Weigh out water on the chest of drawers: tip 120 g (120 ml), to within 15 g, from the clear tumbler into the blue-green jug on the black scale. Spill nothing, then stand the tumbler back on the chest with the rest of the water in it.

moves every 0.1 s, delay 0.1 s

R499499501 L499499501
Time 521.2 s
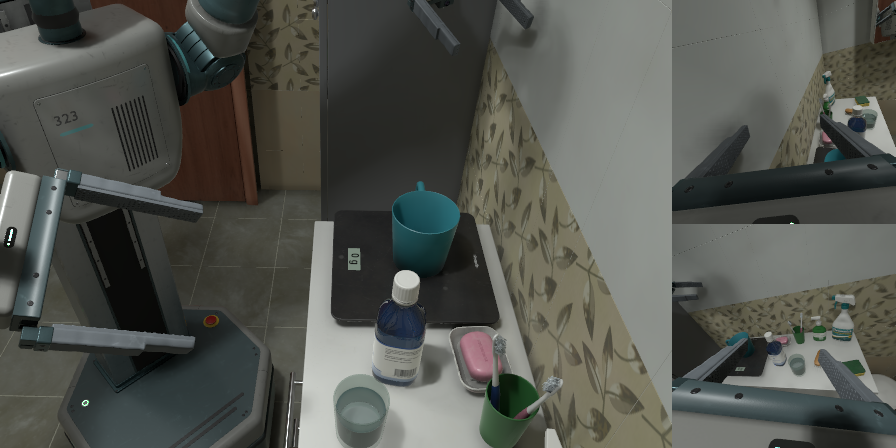C541 R467601344586545523505537407128e354631309 L566590466543531415410517461128e492520471

R500502502
R501507503
R505517504499500500500
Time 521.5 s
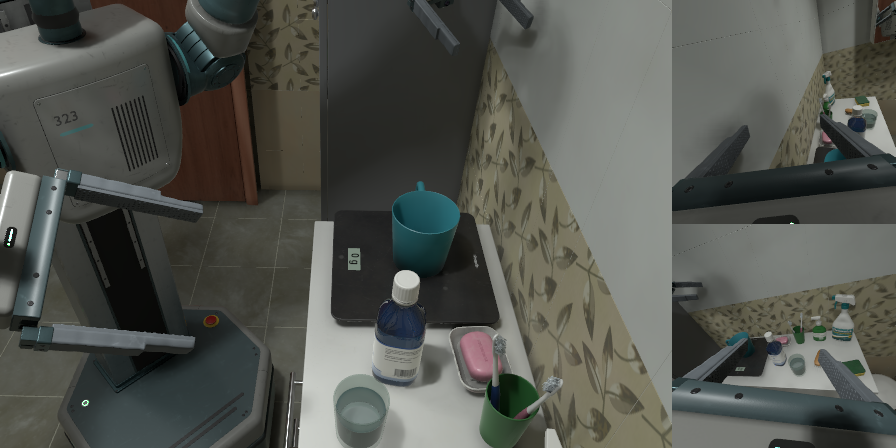C541 R467602344586545523505537407128e354632309 L566590466543532415410517461128e492520471

R508529505498500500492
R512542507495500500500
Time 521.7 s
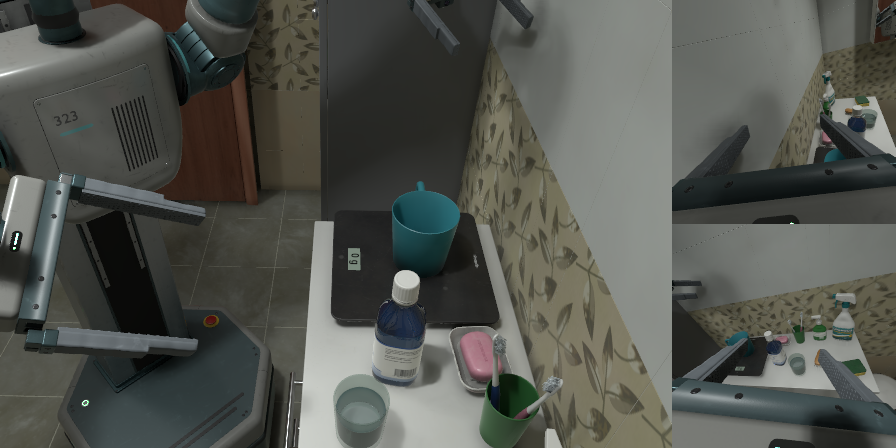C541 R469606345586545523505537407120e353635309 L566590466543532415410517461128e492520471

R514553508492500501493
R516560510490500501500
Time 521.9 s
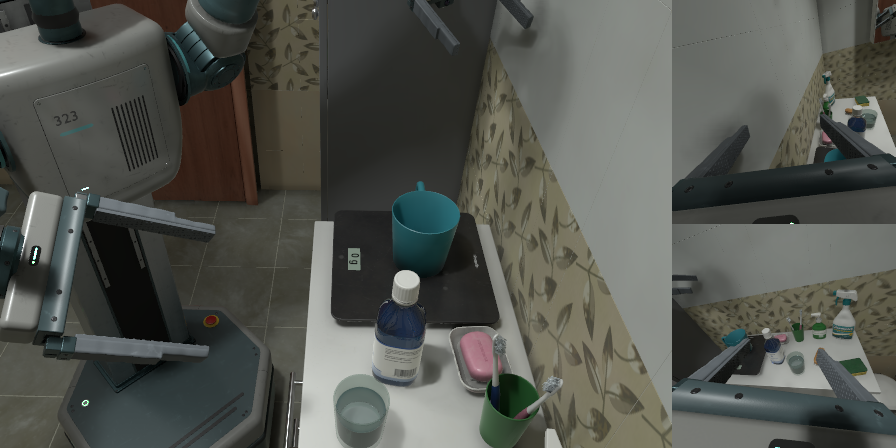C541 R471615346586547521505533406113e353639310 L566590466543532415410517461128e492520471

R517563510488500502493
R519565510488500502500
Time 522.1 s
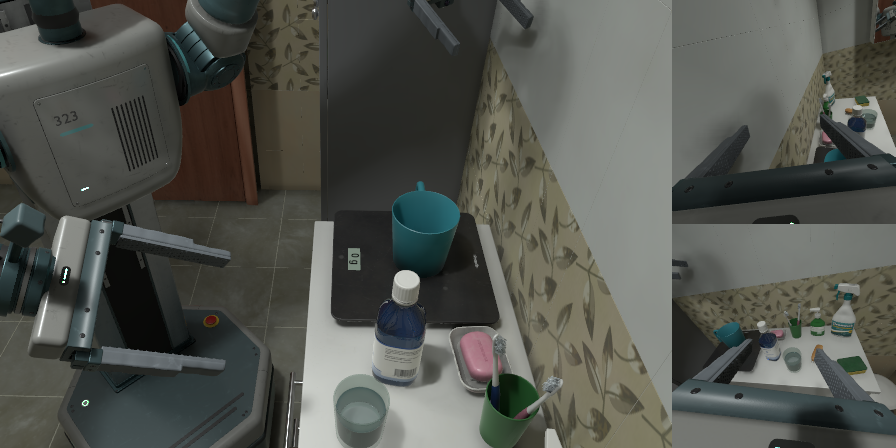C541 R474626347586549518505526404106e354645312 L566590466543532415410517461128e492520471

R520565509487500502495
R520565509487500501500
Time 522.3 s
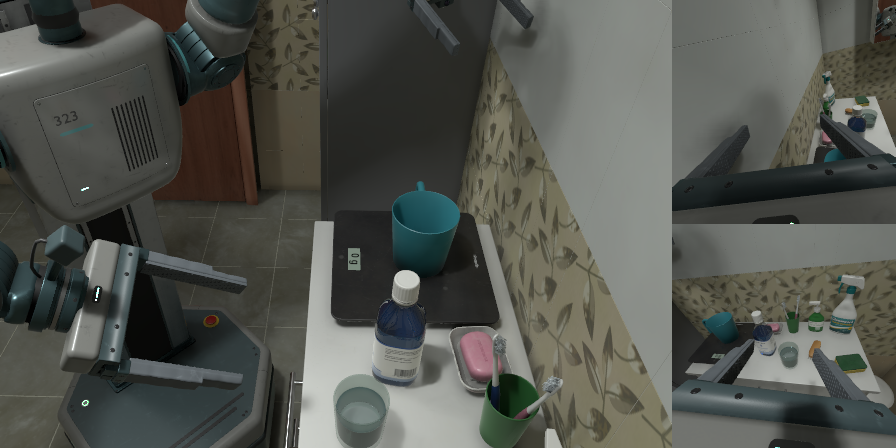C541 R478637349585551514505519402101e355651314 L566590466543532415410517461128e492520471

R521564509487500501500
R522563509488500501500
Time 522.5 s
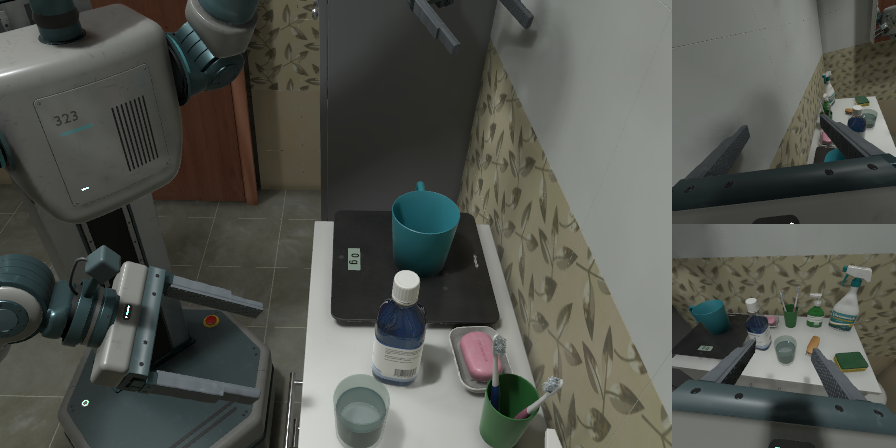C541 R481646350585552511505513401101e357657317 L566590466543532415410517461128e492520471

R525561509489500501500
R525556508492500501500e515530518
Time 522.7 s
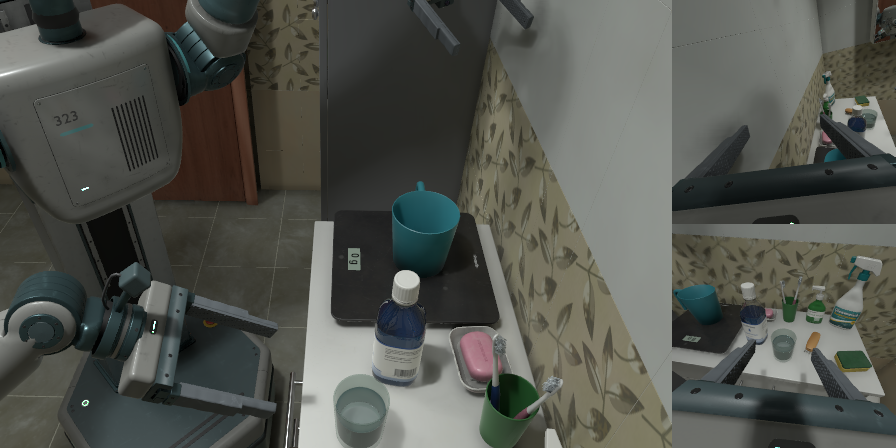C541 R486659352584553507505505400101e359664320 L566590466543532415410517461128e492520471

R525549507494500501500
R521536505
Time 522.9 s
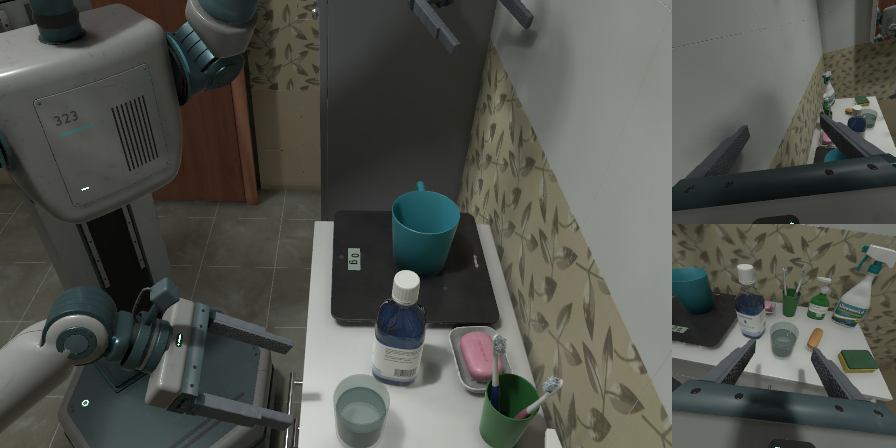C541 R489666353584554505505502400101e362668323 L566590466543532415410517461128e492520471

R516524503
R510512502
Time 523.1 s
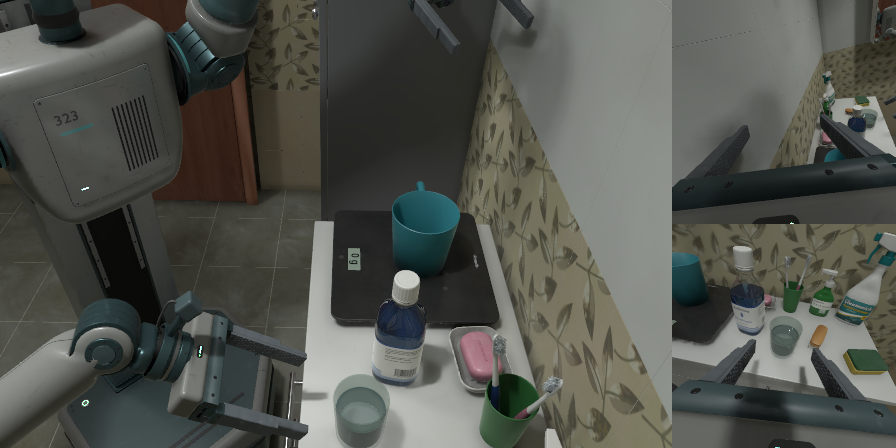C541 R494674354584554504505500400101e364671325 L566590466543532415410517461128e492520471

R505505501
hold
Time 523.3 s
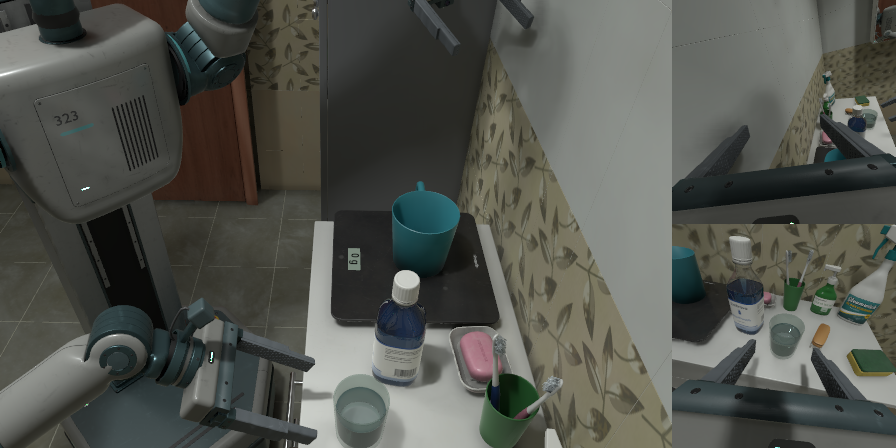C541 R495675354584554504505500400101e365672326 L566590466543532415410517461128e492520471

hold
hold
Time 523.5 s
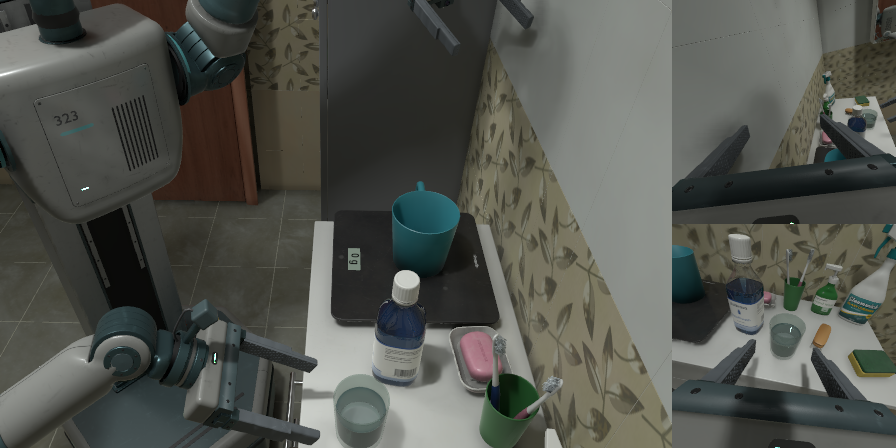C541 R495675354584554504505500400101e365672326 L566590466543532415410517461128e492520471

hold
hold
R498498500
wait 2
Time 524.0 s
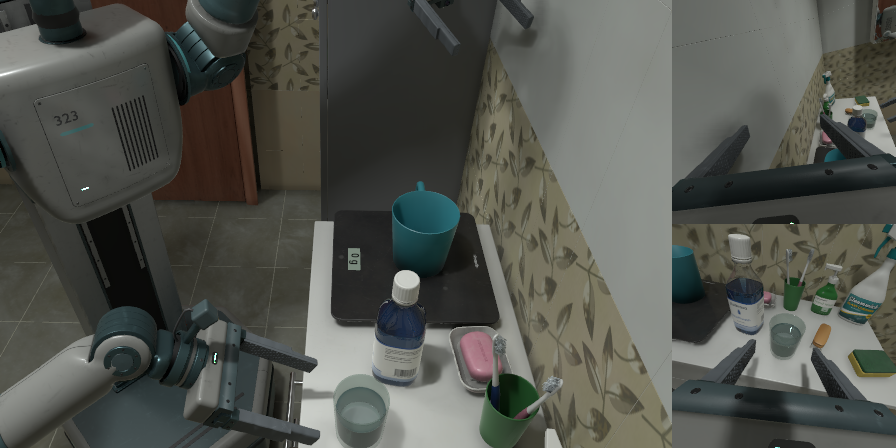C541 R495675354584554504505500400101e365672326 L566590466543532415410517461128e492520471

R499498501
hold
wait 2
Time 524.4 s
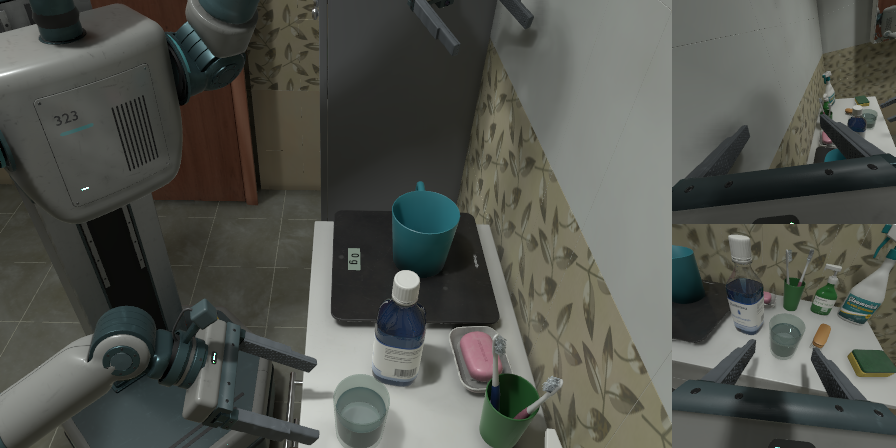C541 R495675354584554504505500400101e365672326 L566590466543532415410517461128e492520471

R503502501
R508505501
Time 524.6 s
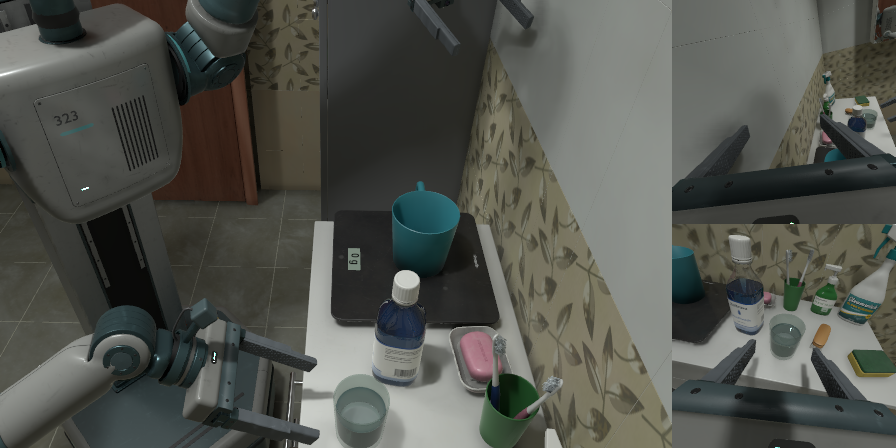C541 R496675354584554504505500400101e365672326 L566590466543532415410517461128e492520471

R518512501
R527517501
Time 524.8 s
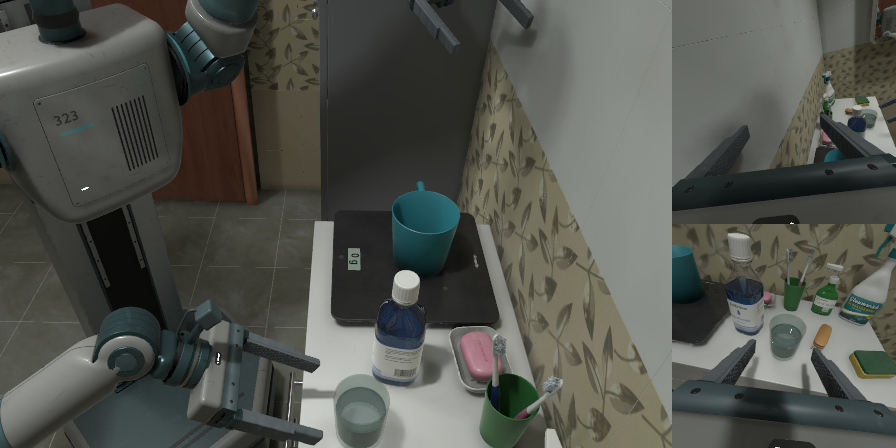C541 R499677354584554504505500400101e367673327 L566590466543532415410517461128e492520471

R536523502
R541526502
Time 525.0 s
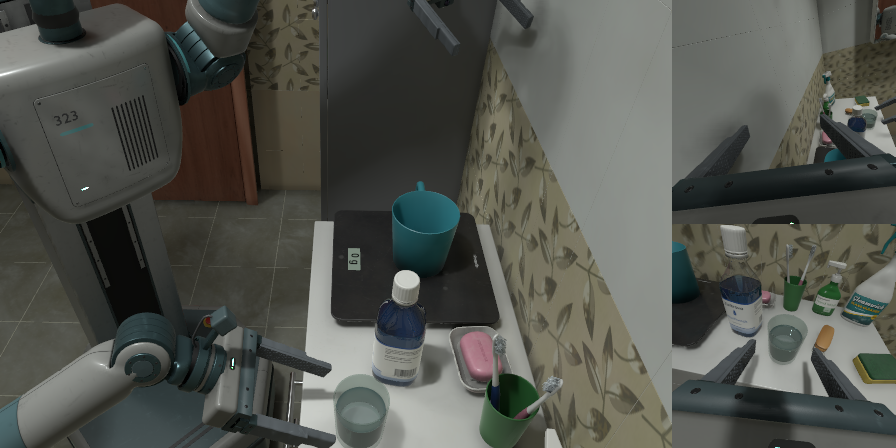C541 R504680354584554504505500400101e371675329 L566590466543532415410517461128e492520471

R539525502
R533521502
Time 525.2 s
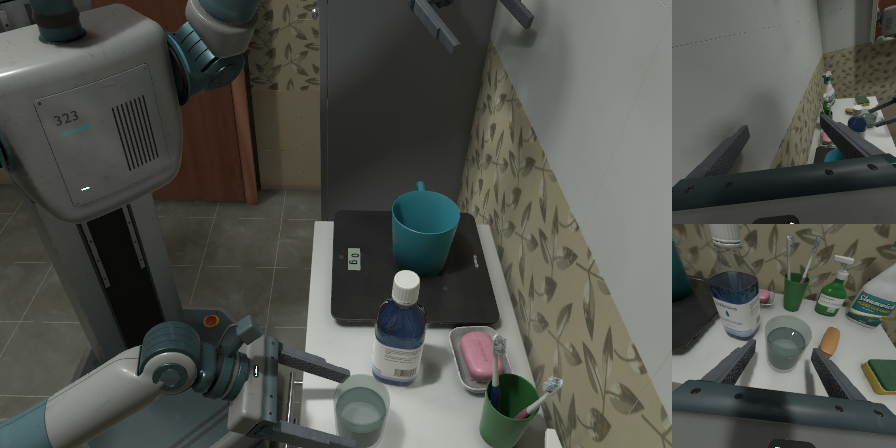C541 R513686354584554504505500400101e377677332 L566590466543532415410517461128e492520471

R524515502
R516510501
